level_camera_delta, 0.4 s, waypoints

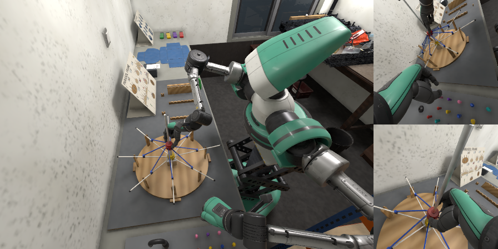R -92 643 491, -30 91 -28, -68 0 73, 19, tips 15 23 124, 15 71 125, 7 44 71, -10 40 65, -21 39 57. L 85 653 185, 0 100 0, 67 0 -74, 4, tips 15 -33 125, 15 -61 126, 7 -44 74, -10 -40 66, -21 -39 60. Base. Camera 826, -1 73 69, 100 2 0

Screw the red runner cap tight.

R499498501498441500505t501497500i500503500m500500503r500500501l500500502 L500500500500500500499t500500500i500500500m500500499r500500500l500500500 B500500500
